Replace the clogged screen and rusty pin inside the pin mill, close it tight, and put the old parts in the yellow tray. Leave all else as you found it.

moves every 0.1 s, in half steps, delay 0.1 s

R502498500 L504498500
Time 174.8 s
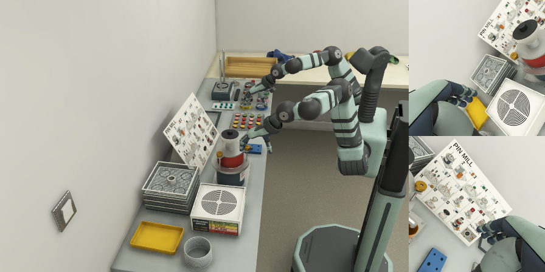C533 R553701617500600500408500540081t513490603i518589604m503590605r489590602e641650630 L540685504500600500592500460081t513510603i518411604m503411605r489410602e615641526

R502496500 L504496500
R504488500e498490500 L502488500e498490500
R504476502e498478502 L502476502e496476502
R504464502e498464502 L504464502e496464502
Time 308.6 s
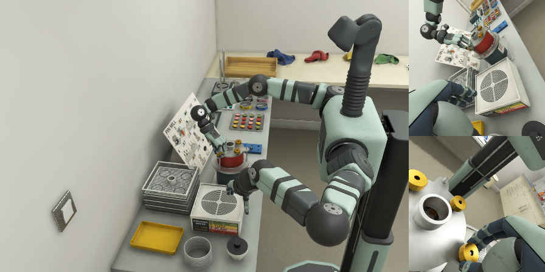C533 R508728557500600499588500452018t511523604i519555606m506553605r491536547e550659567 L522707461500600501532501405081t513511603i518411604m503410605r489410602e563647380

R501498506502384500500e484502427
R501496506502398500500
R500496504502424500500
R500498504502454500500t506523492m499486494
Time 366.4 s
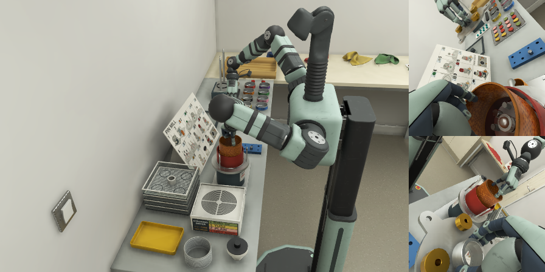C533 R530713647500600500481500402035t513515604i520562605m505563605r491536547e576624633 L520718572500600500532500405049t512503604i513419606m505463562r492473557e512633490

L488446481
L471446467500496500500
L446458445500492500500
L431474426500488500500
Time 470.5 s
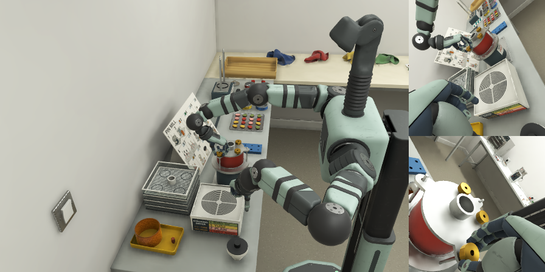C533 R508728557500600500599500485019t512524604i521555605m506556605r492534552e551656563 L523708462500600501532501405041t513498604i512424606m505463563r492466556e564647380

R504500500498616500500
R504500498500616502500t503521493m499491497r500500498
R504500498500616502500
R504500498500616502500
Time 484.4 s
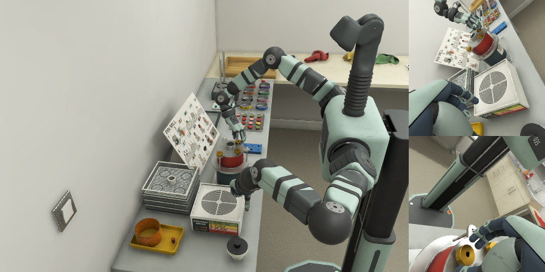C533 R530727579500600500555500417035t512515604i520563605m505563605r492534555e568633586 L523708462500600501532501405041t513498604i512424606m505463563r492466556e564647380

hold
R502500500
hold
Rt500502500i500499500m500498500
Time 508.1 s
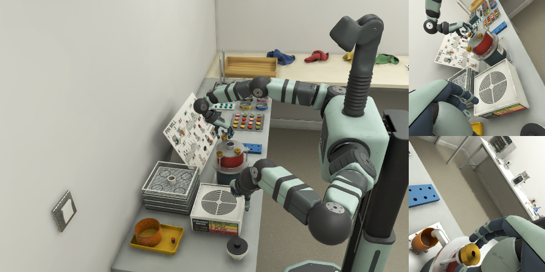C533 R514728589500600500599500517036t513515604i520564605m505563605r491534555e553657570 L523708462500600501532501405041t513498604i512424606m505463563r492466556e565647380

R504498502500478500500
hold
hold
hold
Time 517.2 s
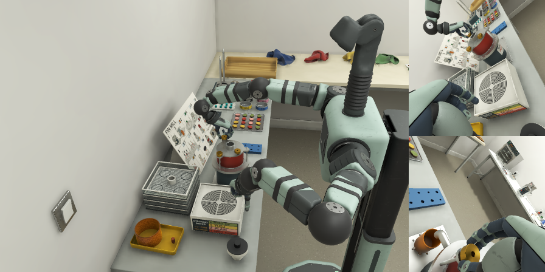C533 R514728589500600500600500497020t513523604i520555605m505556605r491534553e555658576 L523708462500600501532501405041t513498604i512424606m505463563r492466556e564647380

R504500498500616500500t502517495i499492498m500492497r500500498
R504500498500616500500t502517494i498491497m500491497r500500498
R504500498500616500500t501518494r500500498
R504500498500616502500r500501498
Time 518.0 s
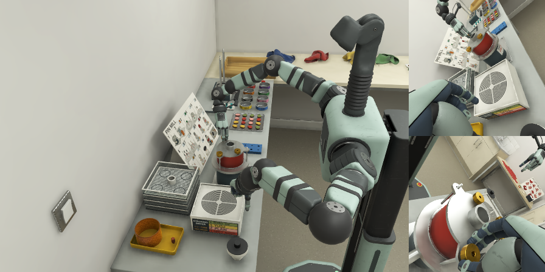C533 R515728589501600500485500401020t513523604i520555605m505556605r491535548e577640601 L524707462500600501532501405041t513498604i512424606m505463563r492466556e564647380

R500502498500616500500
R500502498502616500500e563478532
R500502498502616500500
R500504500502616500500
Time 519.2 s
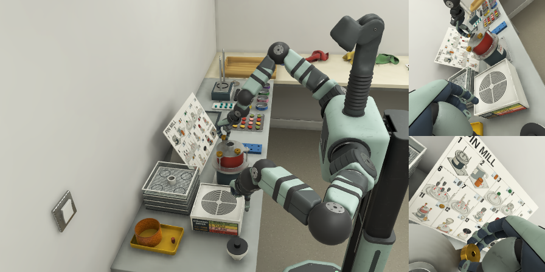C533 R514728589500600500443500582020t512523604i520555605m505556605r491536547e569630586 L523708461500600501532501405041t513498604i512424606m505463563r492466556e564647381

R504500504500524500500
hold
hold
hold
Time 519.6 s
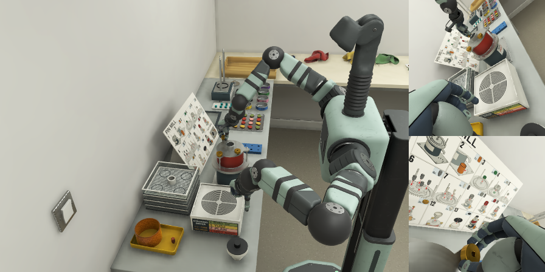C533 R514728589500600500452500588020t512523604i520555605m505556605r491536547e567630583 L523708462500600501532501405041t513498604i512424606m505463563r492466556e564647380

Rt501510498i499495499m500495499
R504500504500498500500t500501500i500499500m500499500
R504500502500496500500t500499500i500501500m500501500
R504502502500492500500
R502502502500484500500t500499500i500501500m500501500
R502500502498472500500m500501500
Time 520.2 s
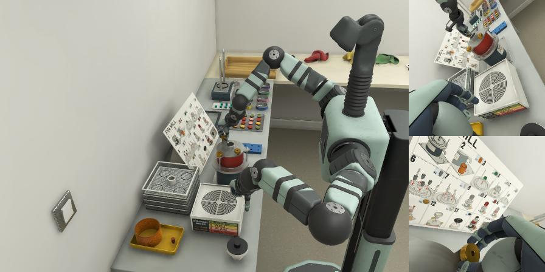C533 R514728589500600500449500586023t513521604i520557605m505557605r491536547e568630585 L523708462500600501532501405041t513498604i512424606m505463563r492466556e564647380

R502500500498442500500t500496500i500504500m500504500
R502500500498414500500t500494500i500506500m500506500r500499503
R502500500498400500500t500495500i500505500r500499504
R504500500498398500500i500502500m501502500r500499505
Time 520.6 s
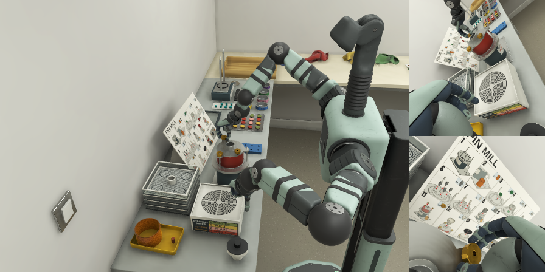C533 R514728589501600500416501554032t513517604i520562605m505562605r491535549e580629597 L523708462500600501532501405041t513498604i512424606m505463563r492466556e564647380

R502498500498394502500r500499505
R500498500498388502500e549532549
R500498500498384502500
R502498500500382502500r500500501
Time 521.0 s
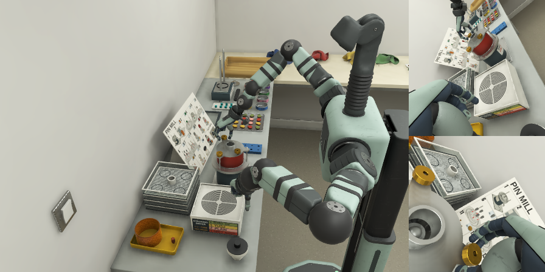C533 R514728589501600500404501470035t513515604i520563605m506563605r491534555e591634607 L524707462500600501532501405041t513498604i512424606m505463563r492466556e564647381

R502498500500382502500
R502496500500382500500
R504496500500382500500
R504498498498382500500
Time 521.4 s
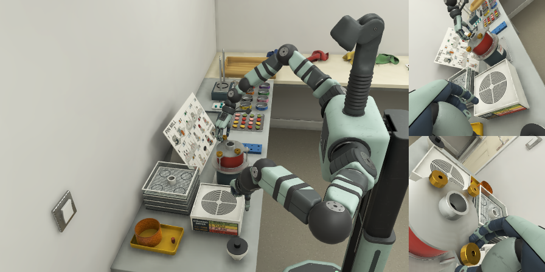C533 R514728589500600501459501409035t513515604i520563605m506563605r491534555e580639602 L523708462500600500532500405041t513498604i512424606m505463563r492466556e564647381

R506498499498382498500
R506498499500384498500
R504496500500384500500
R504496500500384500500
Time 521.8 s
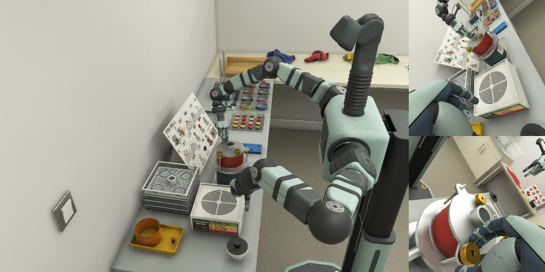C533 R514728589500600500532500405035t513515604i520563605m506563605r491534555e565650591 L523708462500600501532500405041t513498604i512424606m505463563r492466556e564647380

R504496500500384500500e449554435
R504498500502384500500
R504498500502384500500
R502498502502384500500
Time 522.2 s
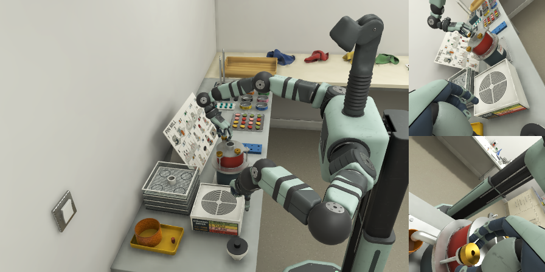C533 R514728589499600500592501462035t513515604i520563605m506563605r491534555e556658578 L523708462500600501532501405041t513498604i512424606m505463563r492466556e565647380

R502498502500396498500
R502496502500422498500
R504498500500452500500
R506500499500480500500
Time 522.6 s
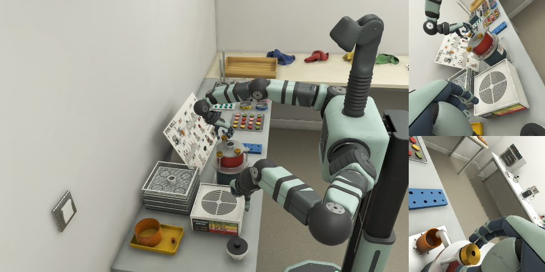C533 R514728589500600500596500527035t513515604i520563605m506563605r491534555e552658570 L523708462500600501532501405041t513498604i512424606m505463563r492466556e565647380

R506500501
hold
hold
Rt500503500i500497500m500497500
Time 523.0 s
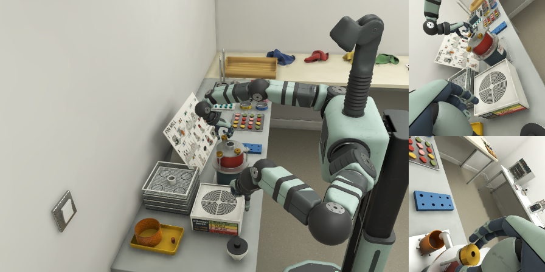C533 R514728589501600500595499532035t513515604i520563605m506563605r491534555e552658570 L523708462500600501532501405041t513498604i512424606m505463563r492466556e565647380

Rt500505500i500495500m500495500
R504498502500502502500t500505500i500495500m500495500
Rt500504500i500495500m500495500
R504500502500502500500t500504500i500495500m500495500
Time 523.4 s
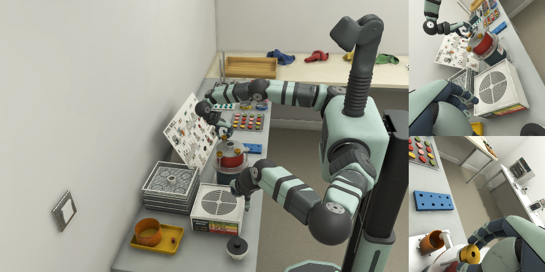C533 R514728590500600500595500531024t513520605i520557605m505558606r491534555e552658570 L523708462500600501532501405041t513498604i512424606m505463563r492466556e565647380

R504500500t500504500i500495500m500500499
R504500500500502500500t500499500i500495500
R504500500500506500500t500505499i499498499m500496499
R504500500500516500500t501512497i499495498m500491498r500500498
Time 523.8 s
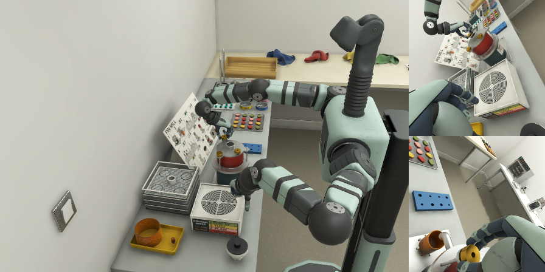C533 R514728590500600500596499529023t513521605i520554606m506558605r491534555e552658570 L523708462500600501532501405041t513498604i512424606m505463563r492466556e564647380

R504500500500530500500t501515496i499494498
R504500500500562502500r500500498
R504500498498596502500i499494498m499491497r500500498
R506500497498612502500t501515496i499493498m499490497r500500498
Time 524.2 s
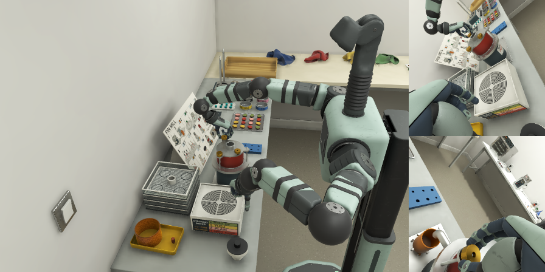C533 R514728590500600500599500486019t513523604i520554605m506556605r491534553e555658576 L523708462500600501532501405041t513498604i512424606m505463563r492466556e564647380

R504500498500616502500t502516495i498492497m499489496r500500498
R504500498500618500500t502519494i498491497r500500498
R502500496500618500500t502517495i498492498r500500498
R502500496500616502500t501518494i499491498r500501498
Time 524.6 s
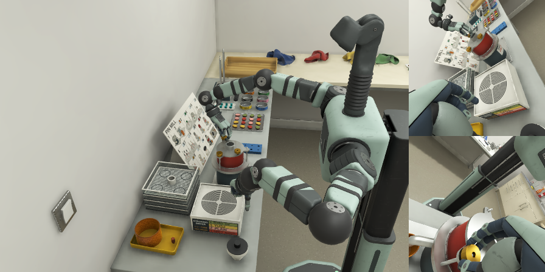C533 R515728590501600500546500411019t514523604i520554605m505556605r491534550e562652589 L524707462500600501532501405041t513498604i512424606m505463563r492466556e564647380

R500500496500616502500t501517495i499492498m499490497r500501498
R500502498500616502500t501519494i498491497m499490496r500501498
R500502498500616500500
R498502498500616500500r500501499
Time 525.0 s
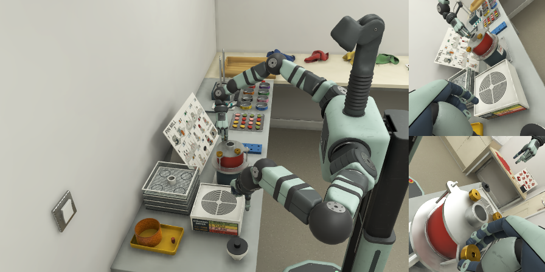C533 R515728589501600500464500407018t514523604i520553605m504555605r491535548e577641601 L524707462500600501532501405041t513498604i512424606m505463563r492466556e564647381

R498502498502616500500r500501499e574470541
R498502500502616500500
R498504500502616500500
R498504502502618502500
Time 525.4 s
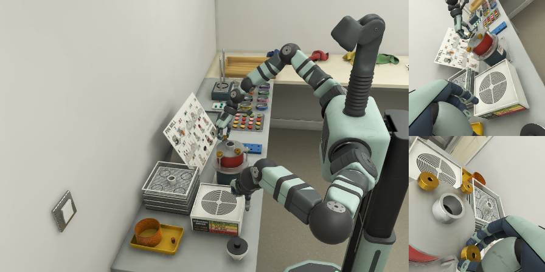C533 R514728589501600500411501454018t513523604i520553605m504555605r491536547e590635607 L524707462500600501532501405041t513498604i512424606m505463563r492466556e564647381

R500504502502616500500
R500504504502612500500e463482471
R502502504502606500500
R505502506502604500500t500519493m501491497e421490435
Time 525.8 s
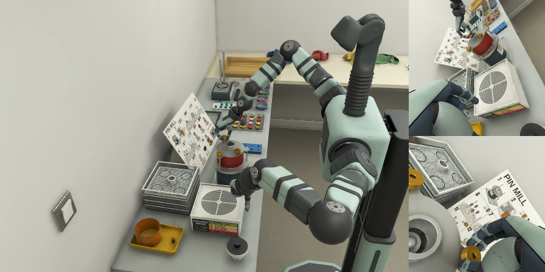C533 R514728589500600499409500541018t513523604i520553605m504555605r491536547e585631602 L523708462500600501532500405041t513498604i512424606m505463563r492466556e564647381

R505502506502602500500t500517495i499494498m501492498
R505500506502594500500t500515495m500493498
R505500506502574500500t501517495i499493498m499491497
R507502505502550500500t501513496i499495498m500493497
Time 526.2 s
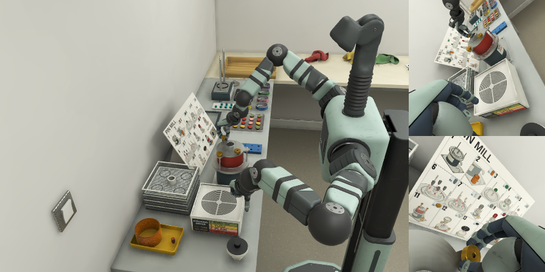C533 R513728589500600500447500585019t512523604i520553605m505556606r491536547e570631587 L523708461500600501532501405041t513498604i512424606m505463563r492466556e564647381

R507500505500524500500t501514496m500492497
Rt501516495i499494498m500491497
Rt501518494i499492498
Rt501519494m499490496
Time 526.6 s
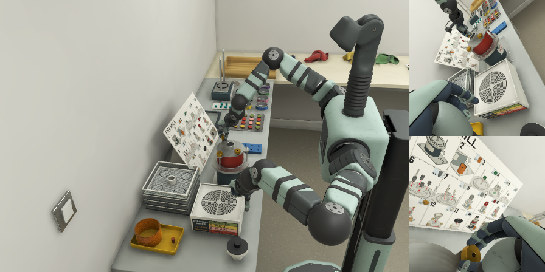C533 R514728589499600500452500588019t513523604i520553605m506556606r491536547e567631585 L523708462500600501532501405041t513498604i512424606m505463563r492466556e564647380

R504498502500500500500
hold
hold
hold
R504498502500500500500
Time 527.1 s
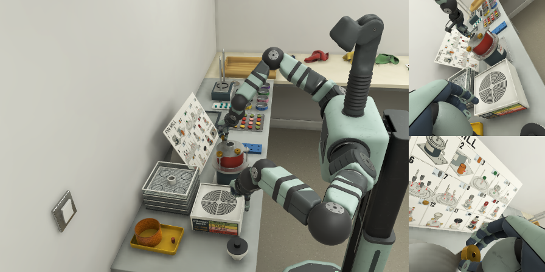C533 R513728589499600500453500588018t512523604i521553605m505556605r491536547e567631585 L523708462500600501532501405041t513498604i512424606m505463563r492466556e564647380

hold
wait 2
R504500504t501514496i498494498m500492497
R507502505500498498500t500505499i499498499m500497499
Rt500499500i500501500m500501500
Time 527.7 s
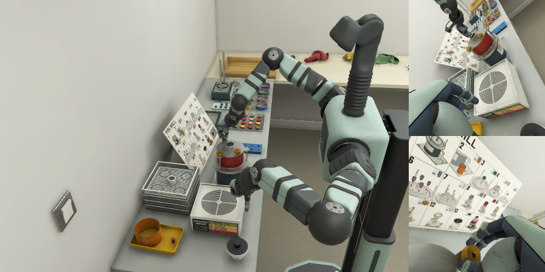C533 R513728589499600500452499588019t512523604i520553605m505556605r491536547e567631584 L523708462500600501532501405041t513498604i512424606m505463563r492466556e565647380

hold
Ri500501500m500501500
R504498504498496500500t499500500m500501500
R504488502498484500500t499498500i500503500m500503500
